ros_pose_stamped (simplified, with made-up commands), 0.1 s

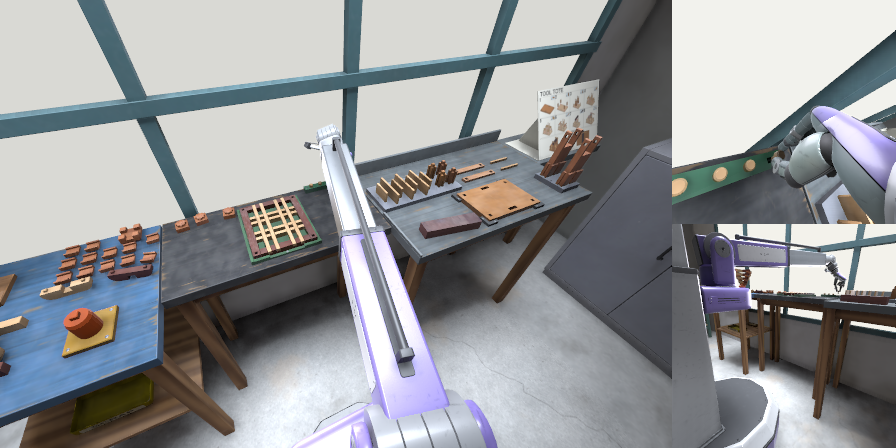R 905 -254 878, 0 0 -100, 71 -71 0, 0, tips 15 36 121, 16 63 122, 7 32 73, -8 29 66, -17 31 58. Base. Camera 33 137 1487, 67 -30 -68, -41 -91 0
pose: {position: {x: 0.9052, y: -0.2541, z: 0.8783}, orientation: {x: -0.924, y: -0.382, z: 0.001, w: 0.001}}
gripper: {position: 0.0000}
thumb: {thumb_x: 0.0153, thumb_y: 0.0363, thumb_z: 0.1215}
index: {index_x: 0.0158, index_y: 0.0628, index_z: 0.1223}
middle: {middle_x: 0.0071, middle_y: 0.0321, middle_z: 0.0728}
ring: {ring_x: -0.0078, ring_y: 0.0287, ring_z: 0.0663}
little: {little_x: -0.0170, little_y: 0.0309, little_z: 0.0584}
base: {forward: 0.0000, left: 0.0000, turn_left: 0.000}

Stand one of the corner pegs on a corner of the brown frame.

pose: {position: {x: 0.8879, y: -0.2279, z: 0.8913}, orientation: {x: -0.924, y: -0.382, z: 0.006, w: 0.016}}
gripper: {position: 0.0002}
thumb: {thumb_x: 0.0152, thumb_y: 0.0395, thumb_z: 0.1205}
index: {index_x: 0.0160, index_y: 0.0589, index_z: 0.1220}
middle: {middle_x: 0.0071, middle_y: 0.0327, middle_z: 0.0762}
ring: {ring_x: -0.0079, ring_y: 0.0293, ring_z: 0.0676}
little: {little_x: -0.0168, little_y: 0.0311, little_z: 0.0621}
